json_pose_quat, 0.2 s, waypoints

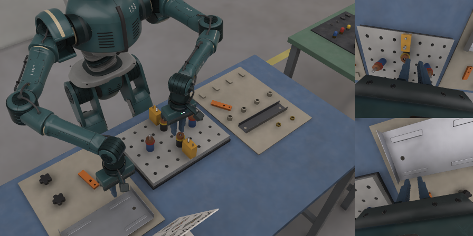R 543 -301 919, 0 0 -100, 0 -100 0, 20. L 508 -30 998, -1 -1 -100, -10 -99 1, 20. Base. Camera 1176 -602 1971, -53 45 -72, 63 78 3
{"right": {"position": [0.543, -0.301, 0.919], "rotation": [0.000, 1.000, 0.001, -0.002], "gripper": 0.020}, "left": {"position": [0.508, -0.030, 0.998], "rotation": [0.004, 0.999, -0.051, -0.007], "gripper": 0.020}, "base": [0.000, 0.000, 0.000]}

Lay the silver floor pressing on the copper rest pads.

{"right": {"position": [0.543, -0.301, 0.918]}, "left": {"position": [0.537, -0.038, 0.995], "rotation": [0.004, 1.000, -0.007, -0.007]}}
